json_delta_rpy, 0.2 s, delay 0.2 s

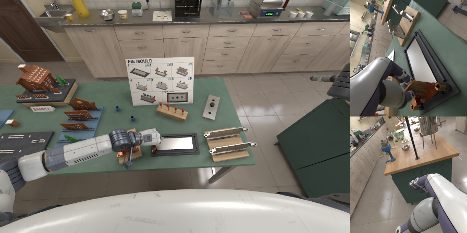R 430 -533 439, 76 -26 -60, -34 -94 -3, 96, tips 15 -12 123, 21 106 124, 4 106 125, -13 107 122, -28 104 102. L 427 82 72, 42 -7 -91, -4 100 -9, 0, tips 15 -38 124, 23 -52 126, 7 -53 125, -10 -43 56, -22 -42 51. Base. Head -3 55. Camera 122 -4 726, 57 -3 -82, -5 -100 0

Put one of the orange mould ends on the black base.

{"left": {"grip": 0.25, "thumb": {"thumb_x": -0.3, "thumb_y": 10.5, "thumb_z": 0.1}, "index": {"index_x": 0.1, "index_y": -13.2, "index_z": 0.1}, "middle": {"middle_x": 0.1, "middle_y": -12.3, "middle_z": 0.1}, "ring": {"ring_x": 0.1, "ring_y": 2.2, "ring_z": 2.6}, "little": {"little_x": 0.1, "little_y": 2.0, "little_z": 2.1}}}
